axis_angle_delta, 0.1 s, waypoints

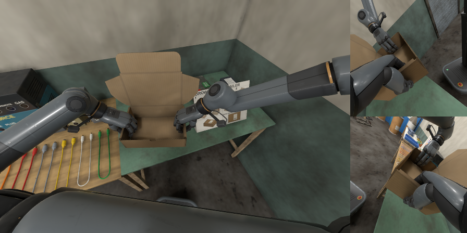R 419 3 1109, 0 3 -100, -12 99 3, 4, tips 17 39 123, 25 59 124, 6 59 125, -14 59 120. L 372 249 1108, 1 -2 -100, -12 99 -2, 4, tips 17 -39 122, 25 -59 124, 6 -60 124, -14 -60 120. Base. Camera 124 10 1589, 60 7 -80, 12 -99 0

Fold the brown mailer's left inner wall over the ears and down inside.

right position: 0.0 0.1 0.1; rotation: 0.17 -0.37 -0.91 0.3; gripper: 0.0; thumb: 0.5 2.6 -1.2; index: -0.1 -1.2 -0.5; middle: 0.0 -0.8 -0.4; ring: 0.0 -0.5 -0.2
left position: 0.0 -0.1 0.2; rotation: -0.53 -0.78 0.34 0.8; gripper: 0.0; thumb: 0.3 -2.0 -0.9; index: -0.1 1.1 -0.5; middle: 0.0 0.5 -0.2; ring: 0.0 0.2 -0.1
base: 0.0 0.0 -9.5
